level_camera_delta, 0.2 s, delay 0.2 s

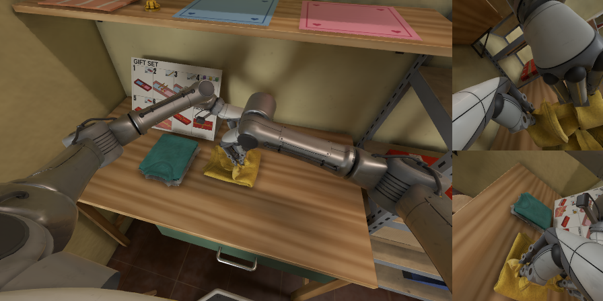R 40 551 436, 27 96 -7, -85 27 46, 0, tips 17 39 134, 26 53 135, 4 52 135, -11 51 131. L 73 552 550, 32 94 -9, -94 33 9, 0, tips 17 -40 135, 26 -55 136, 5 -56 136, -11 -51 132. Base. Head 16 49. Camera 670, 0 75 66, 100 0 0

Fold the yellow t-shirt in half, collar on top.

R466533510499500495500t504535483i493480490m501491495r500500500 L466533510499500496500t505463481i492523489m501512494r500500500 B500500500 E500500
